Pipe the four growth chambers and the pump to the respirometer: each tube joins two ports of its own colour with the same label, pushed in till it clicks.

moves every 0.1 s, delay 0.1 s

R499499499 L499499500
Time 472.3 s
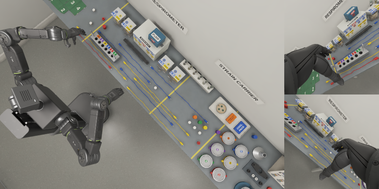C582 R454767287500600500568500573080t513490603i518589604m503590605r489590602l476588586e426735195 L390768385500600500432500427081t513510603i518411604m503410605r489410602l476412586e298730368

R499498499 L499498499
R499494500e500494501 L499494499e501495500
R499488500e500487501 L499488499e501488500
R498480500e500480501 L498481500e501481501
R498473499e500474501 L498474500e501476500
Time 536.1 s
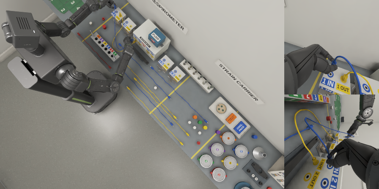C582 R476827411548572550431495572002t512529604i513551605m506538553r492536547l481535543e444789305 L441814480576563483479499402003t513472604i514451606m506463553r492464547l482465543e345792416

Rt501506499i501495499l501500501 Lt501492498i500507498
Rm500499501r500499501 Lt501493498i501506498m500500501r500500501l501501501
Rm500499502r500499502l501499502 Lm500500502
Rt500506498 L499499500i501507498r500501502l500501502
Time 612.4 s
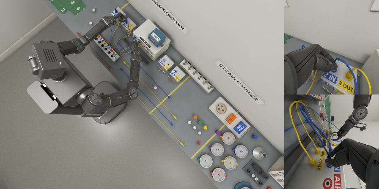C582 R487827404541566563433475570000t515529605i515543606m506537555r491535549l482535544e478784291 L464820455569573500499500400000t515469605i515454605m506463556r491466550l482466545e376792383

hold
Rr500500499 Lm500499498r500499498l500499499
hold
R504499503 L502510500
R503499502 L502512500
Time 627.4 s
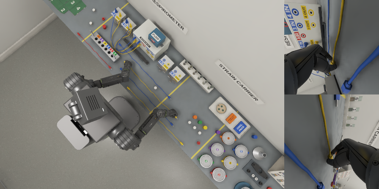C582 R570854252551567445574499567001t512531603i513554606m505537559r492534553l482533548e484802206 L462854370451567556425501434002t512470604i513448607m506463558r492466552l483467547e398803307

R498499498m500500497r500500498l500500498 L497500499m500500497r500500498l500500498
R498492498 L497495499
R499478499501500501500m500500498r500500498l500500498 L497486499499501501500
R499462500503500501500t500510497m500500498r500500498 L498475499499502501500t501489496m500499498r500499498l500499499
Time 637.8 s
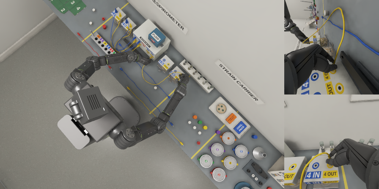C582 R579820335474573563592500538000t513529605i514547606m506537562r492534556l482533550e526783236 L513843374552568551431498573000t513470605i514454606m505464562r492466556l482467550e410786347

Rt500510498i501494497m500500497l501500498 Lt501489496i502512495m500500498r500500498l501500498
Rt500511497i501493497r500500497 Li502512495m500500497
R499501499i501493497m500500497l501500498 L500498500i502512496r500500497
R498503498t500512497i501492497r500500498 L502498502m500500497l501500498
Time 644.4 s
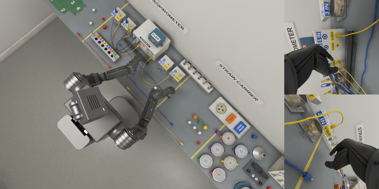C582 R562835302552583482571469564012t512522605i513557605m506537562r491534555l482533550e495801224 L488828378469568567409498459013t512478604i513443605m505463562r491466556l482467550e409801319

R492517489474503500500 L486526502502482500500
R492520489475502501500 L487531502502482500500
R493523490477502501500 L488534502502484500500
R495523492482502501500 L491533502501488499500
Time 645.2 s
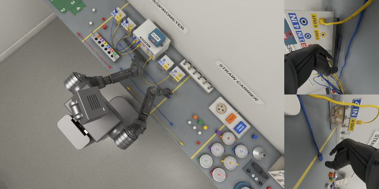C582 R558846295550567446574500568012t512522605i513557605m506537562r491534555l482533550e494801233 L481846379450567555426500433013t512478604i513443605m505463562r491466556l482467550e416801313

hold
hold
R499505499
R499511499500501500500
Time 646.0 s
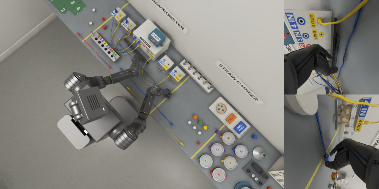C582 R558852295550567445574500567012t512522605i513557605m506537562r491534555l482533550e494800235 L481847379450567555426500432013t512478604i513443605m505463562r491466556l482467550e417801313

hold
hold
hold
Rt501503500i500497500
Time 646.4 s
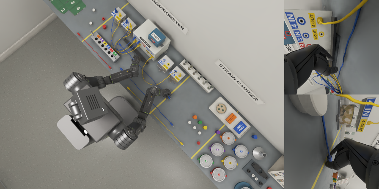C582 R558854295550567445574500567012t511522605i512557605m506537562r491534555l482533550e494800236 L481846379450567555426500432013t512478604i513443605m505463562r491466556l482467550e417801313

Rt501505500i500495500
R500503498i501495500
Rt501506500i501494500
Rt501505500i501493500
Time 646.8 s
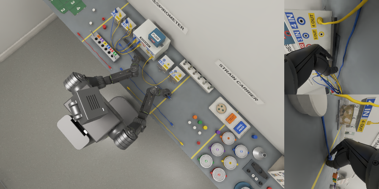C582 R558854295550567445574499567007t512526605i512556606m506537562r491534555l482533550e494800236 L481847379450567555426500432013t512478604i513443605m505463562r491466556l482467550e417801313

Rt501505500i501492500
Rt501501500i501493499
Rt501506498i502490497l500500499
Rt501510496i502486495m500500498r500500498l500500498
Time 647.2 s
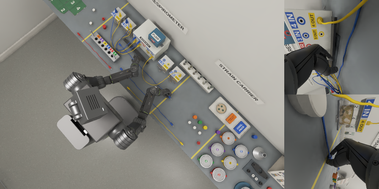C582 R558854295550567445574499567004t512528605i512554607m506537562r491534555l482533550e494800236 L481847379450567555426500432013t512478604i513443605m505463562r491466556l482467550e417801313

Rt502513495i503483494m500500497
Rt501511496r500500498l501500498
Rm500500497r500500498l501500498
R499503497t501509497r500500498
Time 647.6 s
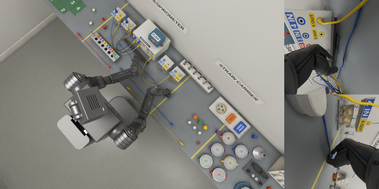C582 R558854295550567445574499567001t512531604i512554606m506537559r491534553l483533548e494800236 L481847379450567555426500432013t512478604i513443605m505463562r491466556l482467550e417801313

R501500495m500500497r500500498l500500498
R503496492r500500498l500500498
R508492488
R512490483t500511496m500500498r500500498l500501498
R517489479t500508498i502490497m500500498r500501498
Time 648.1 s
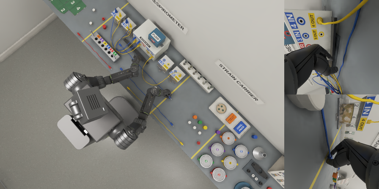C582 R559853294550567445574500567002t513529604i513551606m506537556r492534550l482533545e494800234 L481847379450567555426500432013t512478604i513443605m505463562r491466556l482467550e417801313

R521490474t500506498i501493498
R526491470r500501500l500501500
R529491466t500507498m500500501
R531492464r500501501l500500501
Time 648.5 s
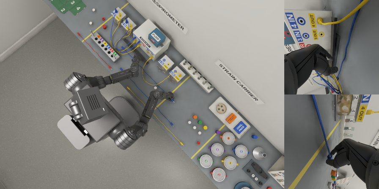C582 R565850287550567445574500567003t513528604i513551606m506537554r492534549l482534544e497801228 L481847379450567555426500432013t512478604i513443605m505463562r491466556l482467550e417801313

R533492462
R533494462e518494473
R532494463500501499500e518493474
R530494465e517492476
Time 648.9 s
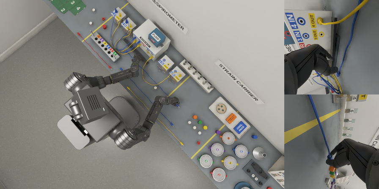C582 R575848275549567445574500567003t513528604i513551606m506537555r492535550l482534545e501799220 L481847379450567555426500432013t512478604i513443605m505463562r491466556l482467550e417801313

R528495467e514492479
R524496472
R520497476
R514497482
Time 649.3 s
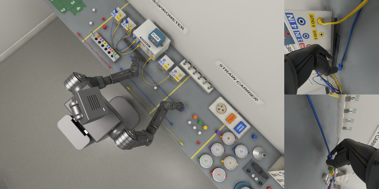C582 R584847265549567445575500566003t513528604i513551606m506537555r492535550l482534545e506797213 L481847379450567555426500432013t512478604i513443605m505463562r491466556l482467550e417801313

R509498488
R505498493
hold
hold
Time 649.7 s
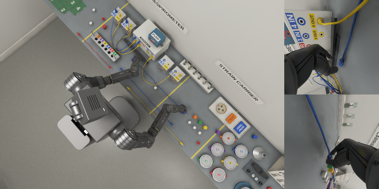C582 R588846261549567445575500566003t513528604i513551606m506537555r492535550l482534545e508796210 L481847379450567555426500432013t512478604i513443605m505463562r491466556l482467550e417801313

hold
hold
L499506500
L499512501
L500518501500501500500
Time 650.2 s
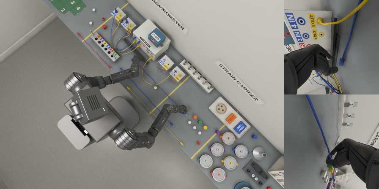C582 R589846260549567445575500566003t513528604i513551606m506537555r492535550l482534545e508796210 L481847379450567555426500432013t512478604i513443605m505463562r491466556l482467550e417801313

L500520501
L499518500
L499514500
hold
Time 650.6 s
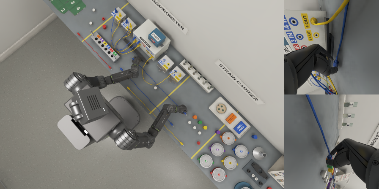C582 R589846260549567445575500566003t513528604i513551606m506537555r492535550l482534545e508796210 L482853379450567555426500433013t512478604i513443605m505463562r491466556l482467550e418801314

hold
L499503499499500500500t502497500i501501500
Lt502493499i501506499m500500498r500500498l500500498
L499503500t502488498i502511498m500500497
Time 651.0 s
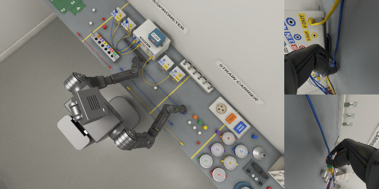C582 R589846260550567445575500566003t513528604i513551606m506537555r492535550l482534545e508796210 L482854379450566556426500433012t511478604i512442605m505463562r491466556l482467550e419801314

Lt502490497r500500497l501500498
Lt502492498i502511498m500500497l501499498
R499498500 L497502499i502511497r500500498
R499494500 L497498499m500500497r500500498l500500498
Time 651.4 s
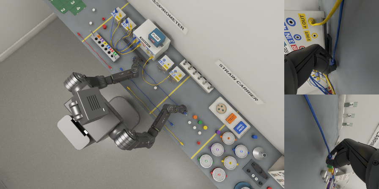C582 R589846260549567445575500566003t513528604i513551606m506537555r492535550l482534545e508796210 L482854379450566556426501433003t512470603i512445605m505463559r491466553l482467548e419801314

R498488500 L497491499i502512497r500500498l500500498
R497475499501500500500 L496477498499501500500t501494498m500500498r500500498
R495462497503500500500 L495462497500502499500t500494498i501507498m500500498r500500498l500500498
R489449492506500499500 L490449492500505499500t499496499i500502500m500500498r500499498
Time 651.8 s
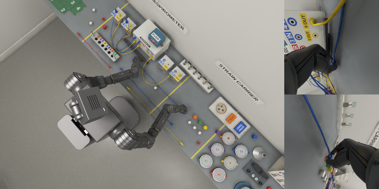C582 R589843260549567445575500566003t513528604i513551606m506537555r492535550l482534545e508796209 L482852379450567555426500433003t513471603i513448604m505463556r492466550l482466545e418801314

R482441488509500498500t500508498m500500501 L484443487500508499500t499495498i500503499m500499498l500499499e465504497
R473440483514501497500t500510498i502492498 L476446481500513498500t500494498i501505498r500499499l500499499
R466443479519501497500t500511497i502491497m500500499r500500499l500500499 L469455476500517498500t500493498i501507498r500499499
R462453477522502497500t500512496i501489496r500501498l500501499 L465467473500520498500t500492498i501508498
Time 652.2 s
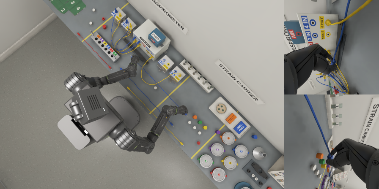C582 R584827258550571451575493566003t513529605i513551606m506537556r492535550l482534545e506794199 L478836376455568558421501439003t513470603i513447605m506462553r492465548l482465544e408802312

R461463477524502497500t500512496i501487496m500500498 L464478473500521498500i501509498r500499499
R462473479525502497500t501513495l500501499 L465487474500522498500t500492497
R463479481525502498500m499501499 L467494476499522498500t500491497i501510497
R466484484525502499500i502487495r500500499e456490468 L469499478499522498500
